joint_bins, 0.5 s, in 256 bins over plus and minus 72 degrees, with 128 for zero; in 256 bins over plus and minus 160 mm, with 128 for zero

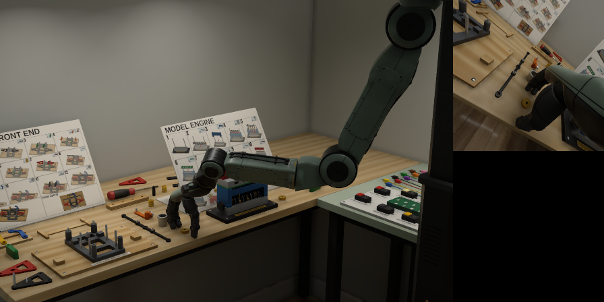R joints -37 17 77 -24 -64 42, 600 320 839, 0 0 -100, 100 0 0, 71, tips 19 11 149, 31 100 150, 8 101 150, -14 48 80. Torso joints 748. Base. Camera -926 1419 1648, 74 -61 -29, -64 -77 0

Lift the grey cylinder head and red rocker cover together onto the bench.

130 126 141 131 118 121 156 128 128 128 128 128 128 128 128 128 128 128 128 128 128 128 128
